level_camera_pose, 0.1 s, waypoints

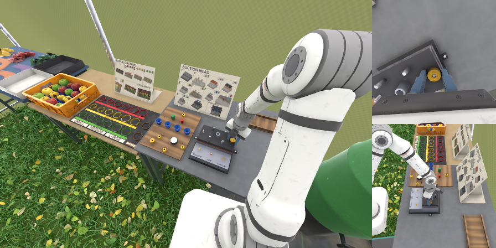R 259 633 418, 0 100 0, 71 0 -71, 36. Base. Camera 737, 0 76 64, 100 0 0
R565658354500600500571500429036 B500500500

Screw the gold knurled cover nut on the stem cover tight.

R565658354500600500570500429000 B499500500
